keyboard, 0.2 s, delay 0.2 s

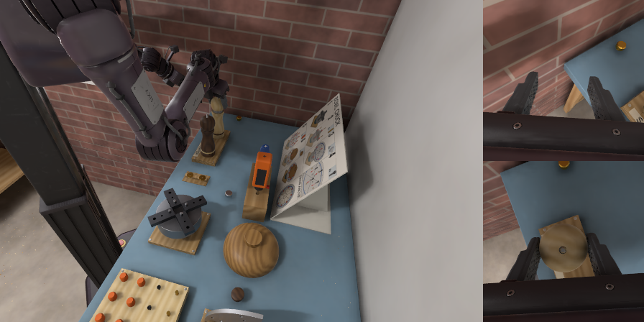R -53 507 879, 20 90 38, 88 0 -48, 53. L -187 523 1037, 57 67 47, 64 0 -77, 59. Base. Camera 680, 5 67 74, 100 -8 0

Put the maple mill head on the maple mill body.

R> a1 f3 x6
